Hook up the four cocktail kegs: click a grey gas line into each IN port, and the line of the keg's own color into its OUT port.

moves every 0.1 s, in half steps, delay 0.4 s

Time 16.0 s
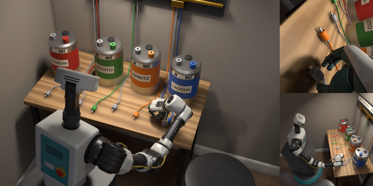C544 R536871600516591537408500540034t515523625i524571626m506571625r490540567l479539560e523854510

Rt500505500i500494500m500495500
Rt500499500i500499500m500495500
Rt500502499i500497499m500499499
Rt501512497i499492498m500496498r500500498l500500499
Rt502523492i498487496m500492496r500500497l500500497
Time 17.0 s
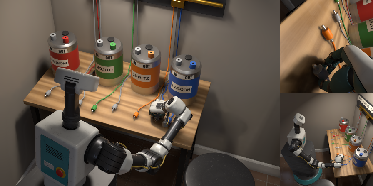C544 R536874601515591538408499539016t515531624i524565626m506561625r490540564l479539558e522854510

R496406500523504488500t505527489i497484494m499489495r500500497l500500498
R496394502530506484500
R500394504535506484500r500501498l500501498
R502398508535504484500
R503400510535504484500
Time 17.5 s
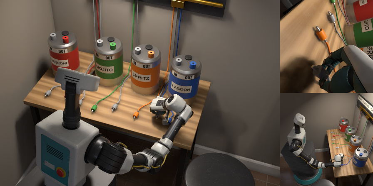C544 R537865601518589542408500540016t514531624i524564626m507560624r490540560l479540554e523854510

R505404513535506484500t505527489r499501499l500501499
R507408517535506484500
R506414520535506484500
R507418521535506484500t506527489i497483494r500501499
R510420524535506484500
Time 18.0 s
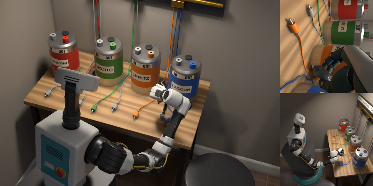C544 R538839603532569565410500545015t514532624i524564626m507560625r490541558l479541552e526853509

R511424526535506484500
R512432527535506484500
R514436531535506484500
R516442535535504484500
R517448536535504484500
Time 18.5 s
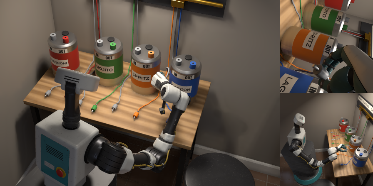C544 R541817609544542579413498549015t515531624i524564626m507560624r490542556l478541551e528850511

R520456537535506484500
R521460539535506484500
R522466541535506484500
R522472542536506483500
R523480544535506484500
